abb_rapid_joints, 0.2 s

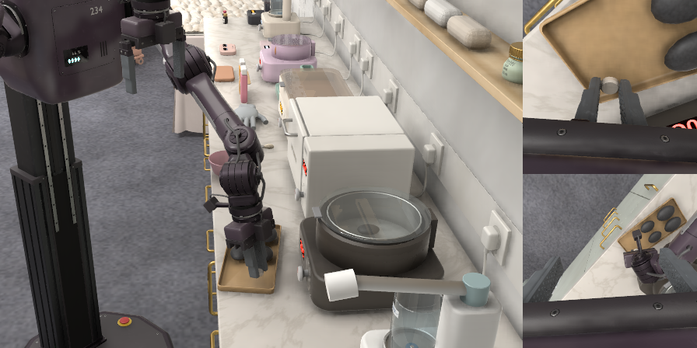R joints 149 13 -131 86 -75 58 149, 500 -112 441, 0 0 -100, 0 100 0, 110. L joints 66 -16 -34 10 -33 -59 67, 680 -18 39, 22 3 -97, -9 100 1, 21. Torso joints 867. Camera 1432 -926 865, -57 69 -45, 77 64 1
T_ROB_R: MoveAbsJ [149.0,12.8,-131.3,86.0,-74.6,57.7,149.4], vmax, fine, tool0;
T_ROB_R: g_MoveTo 110.0;
T_ROB_L: MoveAbsJ [65.9,-16.5,-34.2,9.7,-33.2,-58.6,67.3], vmax, fine, tool0;
T_ROB_L: g_MoveTo 20.7;
Set_torso [866.9];

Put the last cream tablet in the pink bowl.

T_ROB_R: MoveAbsJ [149.0,12.8,-131.2,86.1,-74.7,57.7,149.5], vmax, fine, tool0;
T_ROB_L: MoveAbsJ [65.2,-9.9,-41.3,23.6,-56.5,-59.2,91.3], vmax, fine, tool0;
T_ROB_L: g_MoveTo 12.0;
